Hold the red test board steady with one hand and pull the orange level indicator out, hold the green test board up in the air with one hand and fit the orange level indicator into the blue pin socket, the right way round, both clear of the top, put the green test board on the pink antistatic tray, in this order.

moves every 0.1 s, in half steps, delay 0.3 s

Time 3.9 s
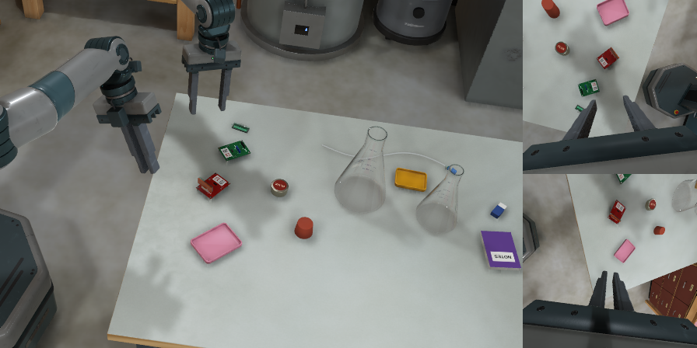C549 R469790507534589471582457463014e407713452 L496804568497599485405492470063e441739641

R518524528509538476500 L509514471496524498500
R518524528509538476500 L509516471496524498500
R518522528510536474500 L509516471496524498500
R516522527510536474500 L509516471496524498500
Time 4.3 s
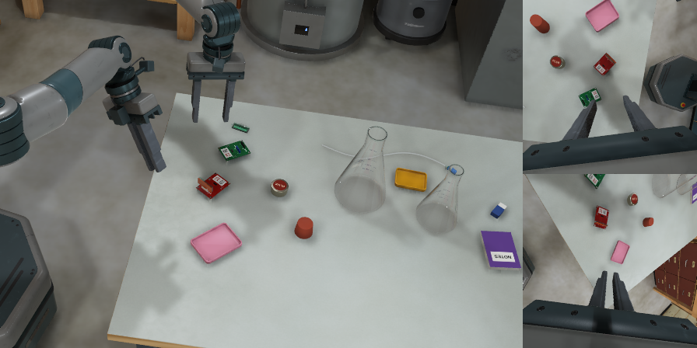C549 R472795512538586466564449442014e410717460 L498807563495599484401493485063e443742636

R518524528510536474500 L509514471496524498500
R518524528512536475500 L509514471496526498500
R519524526513534473500 L508516473496524498500
R519522526514534471500 L506516472495524497500e509510467
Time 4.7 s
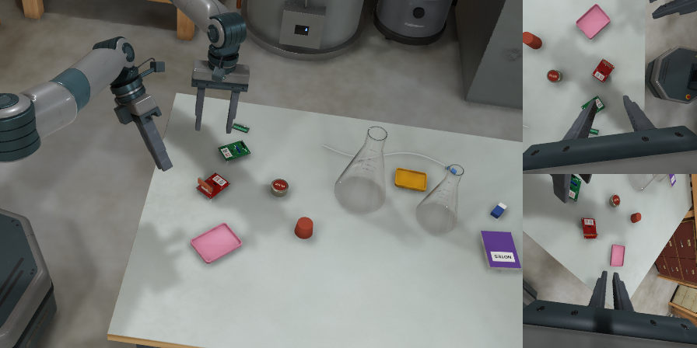C549 R476799517543582462540445427014e412723467 L500811558493598483400493500063e445744631

R519524526514534471500 L506516472495524497500e511508463
R519524526514534471500 L507516470496524498500
R519524525514532471500 L508516473496524498500
R519524525514532471500 L506518472496524498500
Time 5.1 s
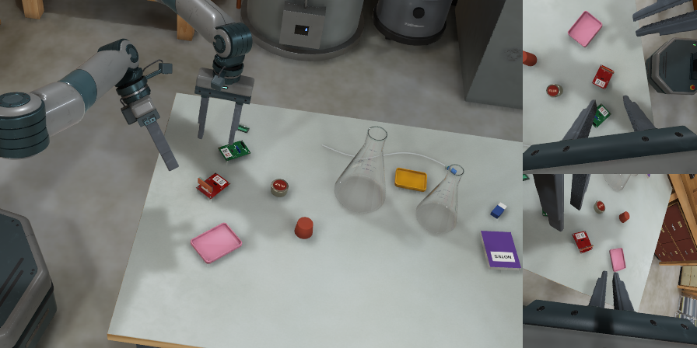C549 R480804522548577459514447416014e414729475 L502814553491598481401494516063e446745625

R519524525514532469500 L506518472497524496500
R519524525516532470500 L505518471497524496500
R520524523516530470500 L504518473496524498500
R521524521516530470500 L504520473496524498500
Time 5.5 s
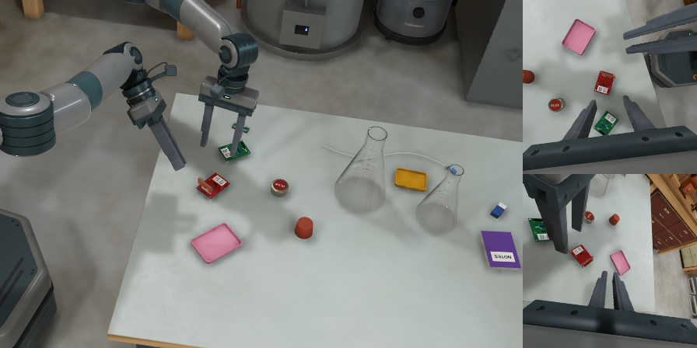C549 R484809527552572455487454412014e415736483 L504818549489597480405495531063e448748619

R521526521517528468500 L501520474496524498500
R522526519517528468500 L501522474496524498500
R524528516517528468500 L499522475496524498500
R524528514517528468500 L496524476496524498500
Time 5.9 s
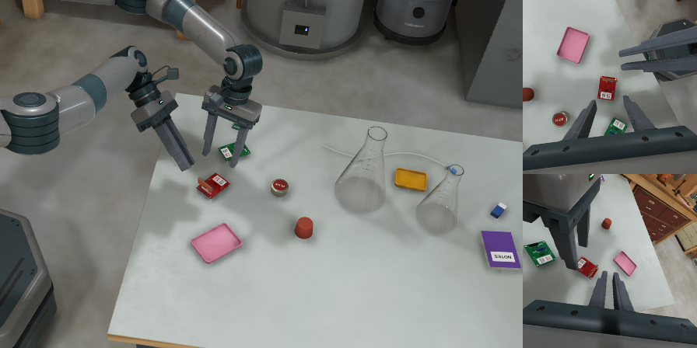C549 R488813530555568452465466413014e414742489 L505821545487597480410496543063e449750613

R523526508517526468500 L493524481496524498500
R522522506515522472500 L492522485496520498500
R517516501513516477500 L491516491497516496500
R512512499510512483500 L489510495497512496500
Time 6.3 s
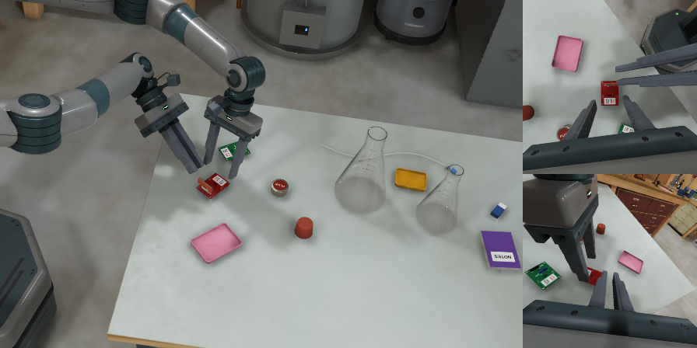C549 R492819533559562448445484418014e413750496 L505826540484597480417498556063e449752607

R505506498 L490506498498508499500
R502502496503504493500 L494502499500504500500
hold
R499498497
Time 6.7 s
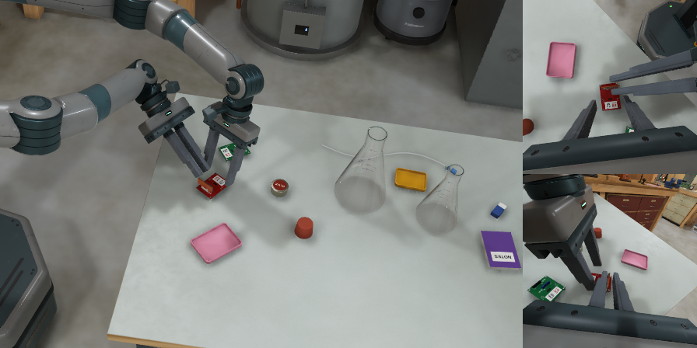C549 R496822534561558447435499424014e412756501 L504829539483597480424500565063e449755605

hold
hold
hold
hold
hold
